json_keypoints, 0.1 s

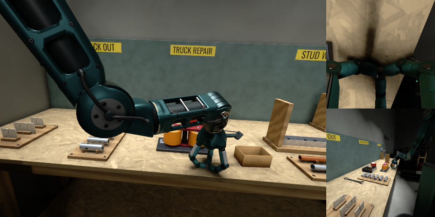R 529 134 -1, 0 0 -100, -62 -79 0, 14, tips 0 -16 135, 13 7 135, -13 8 136. Base. Camera 254 -264 335, 26 92 -28, 97 -26 4
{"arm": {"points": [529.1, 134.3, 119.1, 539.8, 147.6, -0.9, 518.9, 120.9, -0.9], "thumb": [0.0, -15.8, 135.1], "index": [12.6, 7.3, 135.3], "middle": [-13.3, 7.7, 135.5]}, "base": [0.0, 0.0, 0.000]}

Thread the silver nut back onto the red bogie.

{"arm": {"points": [529.0, 134.5, 119.4, 535.4, 142.4, -0.6, 523.1, 126.6, -0.6], "thumb": [0.0, -2.9, 126.4], "index": [-4.4, -2.7, 120.4], "middle": [4.6, -3.3, 120.6]}, "base": [-0.1, 0.0, 0.000]}
